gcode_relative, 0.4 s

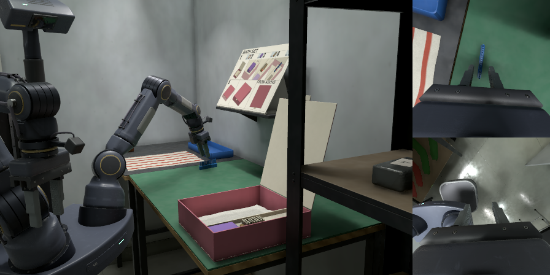R 256 -319 995, 0 0 -100, 0 -100 0, 51. L 253 732 874, 19 24 -95, 79 -61 1, 34. Base. Camera 755 -854 1262, -29 94 -18, 96 29 -3

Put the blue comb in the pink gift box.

T1 G91 G1 X-0.2 Y-0.5 Z-0.1
T2 G91 G1 X4.1 Y4.8 Z-23.8 A0.0 B0.0 C-1.5 S34.0
